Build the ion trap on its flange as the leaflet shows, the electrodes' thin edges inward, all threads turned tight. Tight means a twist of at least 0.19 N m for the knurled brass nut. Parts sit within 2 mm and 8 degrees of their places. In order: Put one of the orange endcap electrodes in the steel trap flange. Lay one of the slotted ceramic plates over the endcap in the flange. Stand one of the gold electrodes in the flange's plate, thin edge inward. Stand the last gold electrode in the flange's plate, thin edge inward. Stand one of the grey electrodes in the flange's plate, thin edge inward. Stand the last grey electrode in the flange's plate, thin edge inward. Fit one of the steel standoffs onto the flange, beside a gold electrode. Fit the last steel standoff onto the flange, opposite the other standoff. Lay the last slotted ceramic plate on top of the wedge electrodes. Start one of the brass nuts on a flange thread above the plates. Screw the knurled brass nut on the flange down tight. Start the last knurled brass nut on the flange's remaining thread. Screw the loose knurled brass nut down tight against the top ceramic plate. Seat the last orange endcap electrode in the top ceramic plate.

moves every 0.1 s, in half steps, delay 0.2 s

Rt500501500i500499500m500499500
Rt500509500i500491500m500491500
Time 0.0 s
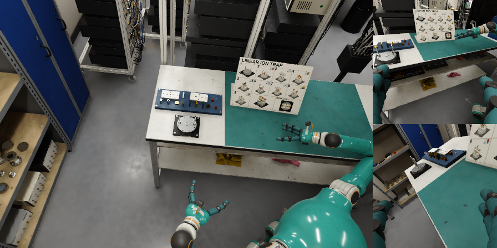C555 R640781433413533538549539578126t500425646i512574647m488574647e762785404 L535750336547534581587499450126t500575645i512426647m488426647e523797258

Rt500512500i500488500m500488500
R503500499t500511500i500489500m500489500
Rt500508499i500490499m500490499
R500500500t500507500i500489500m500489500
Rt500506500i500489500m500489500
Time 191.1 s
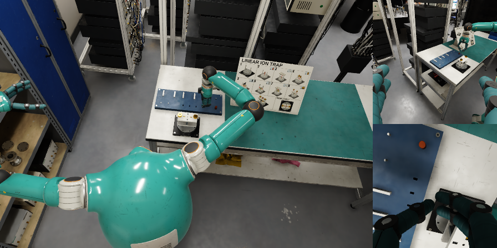C555 R541785481500600500525501403005t500489644i512510645m488511645e583721420 L358703417571534562566499425126t500575645i512426647m488426647e328748344

R561536536
R548538527e496512509
R533536521e494510510
R517528511
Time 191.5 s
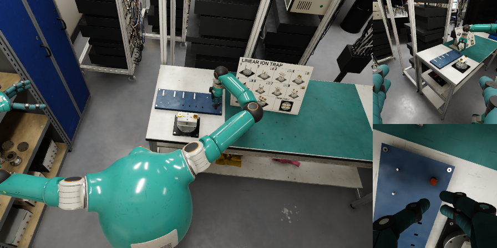C555 R557793490500600501526501403014t500484646i512515646m488515646e583725420 L358703417571534562566499425126t500575645i512426647m488426647e328748344

R506522504
hold
hold
hold
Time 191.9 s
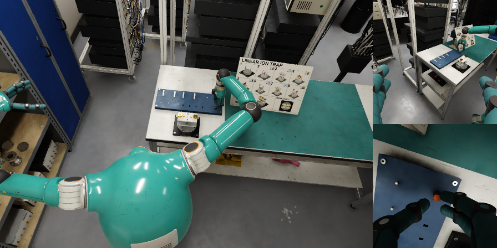C555 R560799492500600501526501403014t500484646i512515646m488515646e582727421 L358703417571534562566499425126t500575645i512426647m488426647e328748344

hold
R500510500498500501500
R499520498
R499524498
R500522500
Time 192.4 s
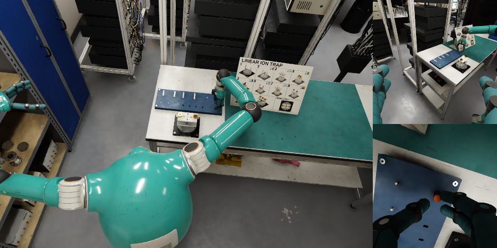C555 R560800492500600501526501403014t500484646i512515646m488515646e582727422 L358703417571534562566499425126t500575645i512426647m488426647e328748344

R500516500
R500510500
R500506500
hold
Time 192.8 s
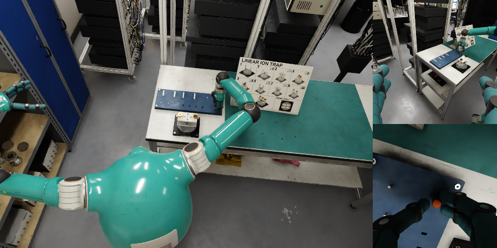C555 R560804492500600501526501403014t500484646i512515646m488515646e582729422 L358703417571534562566499425126t500575645i512426647m488426647e328748344

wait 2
Rt500505500i500495500m500495500
hold
Rt500505500i500495500
Rt500505500i500495500m500495500
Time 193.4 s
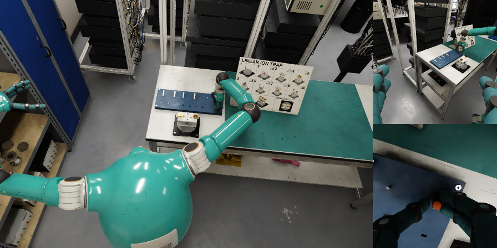C555 R560805492500600501526501403013t500485646i512515647m488515647e582729422 L358703417571534562566499425126t500575645i512426647m488426647e328748344

Rt500500499i500495500m500499500
Rt500504498i500498499m500497499
Rt500508496i500495497m500494497
Rt500511496i500495497m500493497
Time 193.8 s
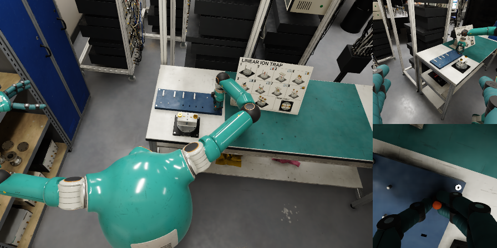C555 R560805492500600501526501403005t500488646i512510647m488511647e582729422 L358703417571534562566499425126t500575645i512426647m488426647e328748344

R500492500t500508497i500496498m500495498
R500476500i500496498m500494498
R491458496i500495498
R477442485t500507497
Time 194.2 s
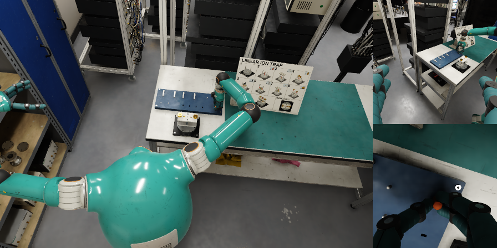C555 R560805492500600501526501403002t500490645i512509646m488510646e582729422 L358703417571534562566499425126t500575645i512426647m488426647e328748344

R460436471m500493497
R440438457t500508497
R425446446i500494498
R419454443
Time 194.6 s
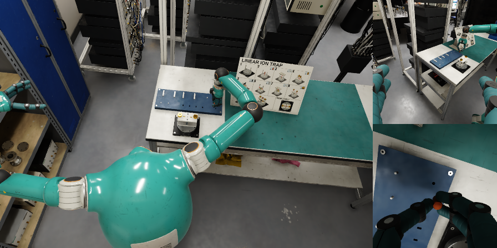C555 R555793488500600501526501403003t500490645i512509646m488510647e583724420 L358703417571534562566499425126t500575645i512426647m488426647e328748344

R416460442t500509496i500493497m500492497
R415466440t500510495
R418472441
R423478445
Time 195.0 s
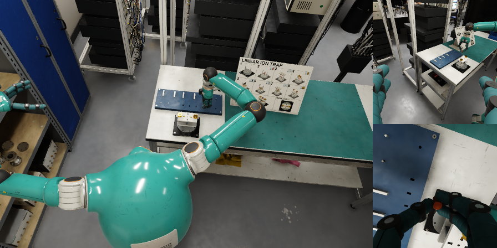C555 R538783476500600501526501403002t500490645i512509646m488510646e584720417 L358703417571534562566499425126t500575645i512426647m488426647e328748344

R432486454t500509496m500491496e483496520
R447496462
R461506473
R482514487m500492497
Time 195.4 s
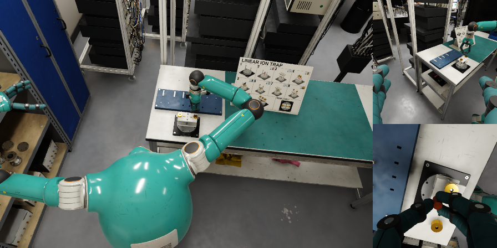C555 R521778464500600501526501403002t500491645i512509646m488510646e581719420 L358703417571534562566499425126t500575645i512426647m488426647e328748344

R495514496
R499508498
hold
hold
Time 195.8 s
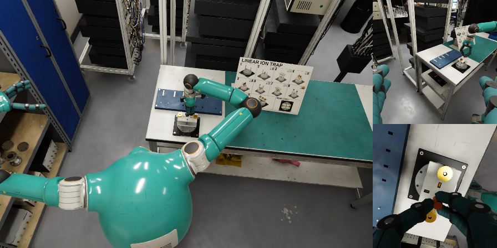C555 R516780461500600500526501403002t500491645i512509646m488510646e580720422 L358703417571534562566499425126t500575645i512426647m488426647e328748344

hold
R499504503494500501500
R500506504487500502500
R500508504
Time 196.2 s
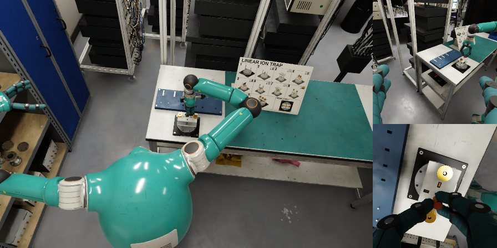C555 R515780461499600500526500403002t500491645i512509646m488510646e580720423 L358703417571534562566499425126t500575645i512426647m488426647e328748344

R501508502
R500508500
R500508500
R500510500
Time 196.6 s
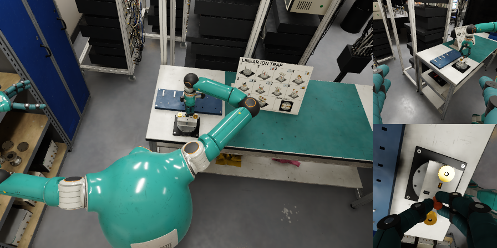C555 R515782461498600495526495404002t500491645i512509646m488510646e579721424 L358703417571534562566499425126t500575645i512426647m488426647e328748344

R500514500
R500512500
R500508500
R500506500
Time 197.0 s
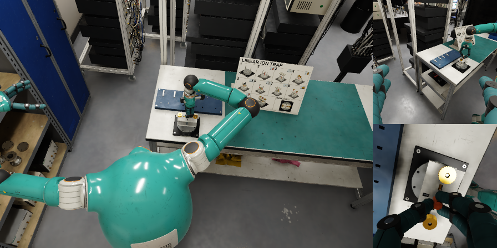C555 R515785461499600495526495404002t500491645i512509646m488510646e579722424 L358703417571534562566499425126t500575645i512426647m488426647e328748344

hold
R500502500
hold
hold
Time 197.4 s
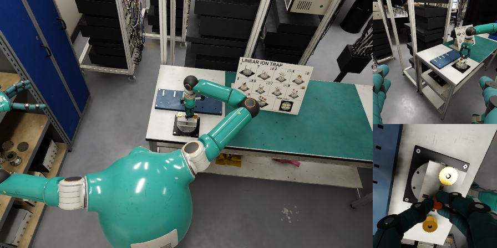C555 R515786461499600495526495404002t500491645i512509646m488510646e579722424 L358703417571534562566499425126t500575645i512426647m488426647e328748344

Rm500493497
Rt500500499i500502500m500501499
Rt500483501i500517501m500516501
Rt500475501i500527501m500527500
Rt500473500i500525500m500526500
Rt500481500i500518500
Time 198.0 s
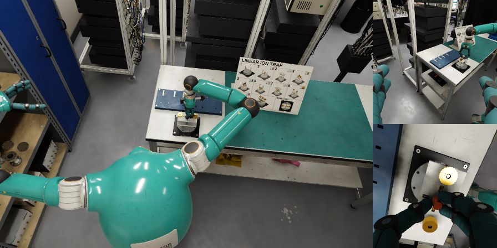C555 R515786461499600495526495404016t500483645i512516647m488517647e579722424 L358703417571534562566499425126t500575645i512426647m488426647e328748344

hold
Rt500496500i500504500
hold
hold
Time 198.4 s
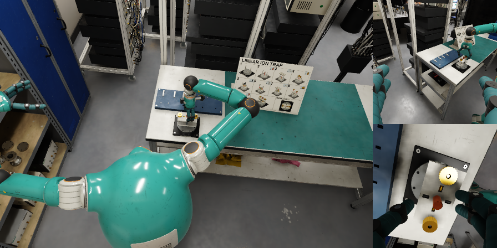C555 R515786461499600495526495404061t500460646i512538647m488538646e579722424 L358703417571534562566499425126t500575645i512426647m488426647e328748344

hold
R500496500
R500490500
R500484500
R500478500
R499470498
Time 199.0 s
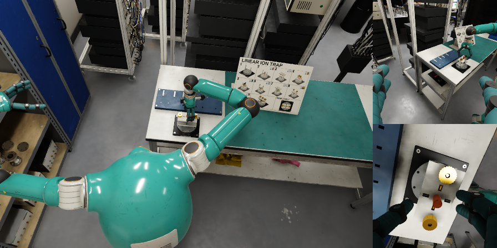C555 R515784461499600495526495404062t500460646i512539647m488539646e579722424 L358703417571534562566499425126t500575645i512426647m488426647e328748344

R502462495
R503456483
R504452469
R505454453
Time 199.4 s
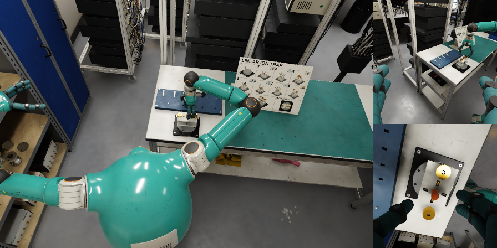C555 R516777460498600495526496404062t500460646i512539647m488539646e579720423 L358703417571534562566499425126t500575645i512426647m488426647e328748344

R506458441
R507464438
R506470441
R504476446
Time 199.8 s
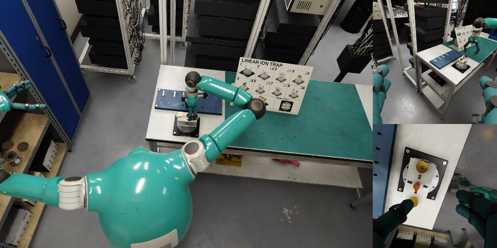C555 R516767449498600495526496404062t500460646i512539647m488539646e582715418 L358703417571534562566499425126t500575645i512426647m488426647e328748344

R504482455
R503490467
R503494479
R502496490
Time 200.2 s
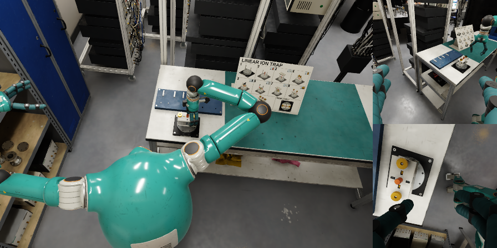C555 R517763438498600495526496403062t500460646i512539647m488539646e586711411 L358703417571534562566499425126t500575645i512426647m488426647e328748344

R501498497499500498500
hold
hold
hold
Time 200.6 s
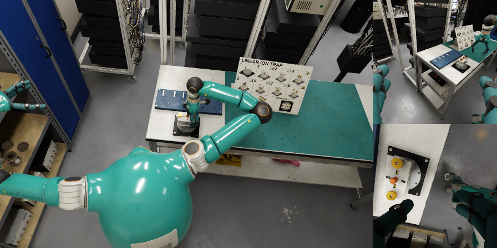C555 R518762436499600495526495404062t500460646i512539647m488539646e586710409 L358703417571534562566499425126t500575645i512426647m488426647e328748344

hold
hold
hold
hold
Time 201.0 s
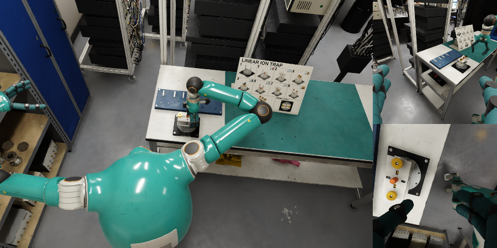C555 R518762436499600495526495404062t500460646i512539647m488539646e586710410 L358703417571534562566499425126t500575645i512426647m488426647e328748344

hold
hold
hold
hold
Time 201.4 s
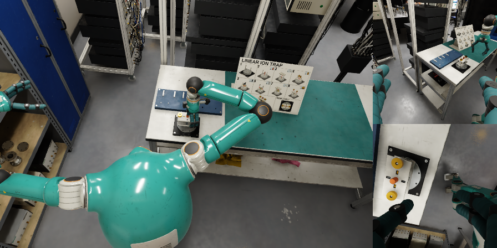C555 R518762436499600495526495404062t500460646i512539647m488539646e586710410 L358703417571534562566499425126t500575645i512426647m488426647e328748344

done
